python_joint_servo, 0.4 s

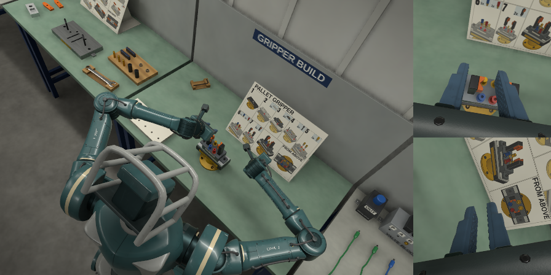R joints 94 59 -96 117 53 -68 1, 542 -244 175, 66 -2 -75, 68 -41 61, 14. L joints 102 24 -94 105 -124 69 71, 549 -2 244, 70 -23 -68, -32 -95 -1, 34. Torso joints 460. Base. Camera -185 -212 1253, 55 17 -82, 44 -89 11
right.servo_j([1.646, 1.023, -1.670, 2.035, 0.931, -1.191, 0.012])
right.gripper.move(0.014)
left.servo_j([1.772, 0.425, -1.637, 1.837, -2.159, 1.198, 1.237])
left.gripper.move(0.034)
torso.move(0.460)
base.move(0.000, 0.000, 0.000)

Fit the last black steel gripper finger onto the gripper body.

right.servo_j([1.642, 1.023, -1.673, 2.036, 0.925, -1.188, 0.015])
left.servo_j([1.861, 0.413, -1.578, 1.781, -2.028, 1.239, 1.155])
torso.move(0.462)
